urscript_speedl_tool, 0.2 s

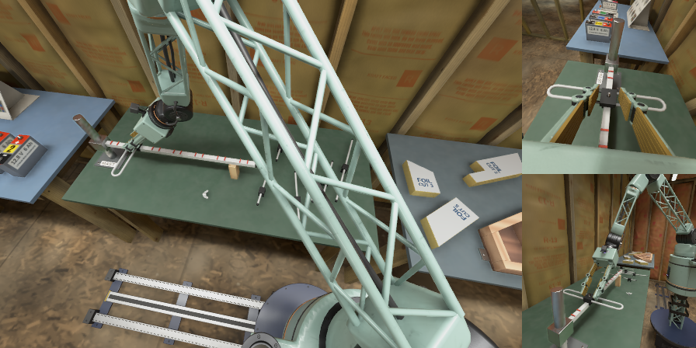R -501 653 581, -75 64 13, 17 0 98, 52. Base. Camera 799, 0 84 55, 100 0 0

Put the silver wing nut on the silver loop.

speedl(in_tool([0.007, -0.016, -0.107, 0.06, -0.04, -0.03]), a=5)
rq_move(180)
set_base([0.000, 0.000, 0.00])
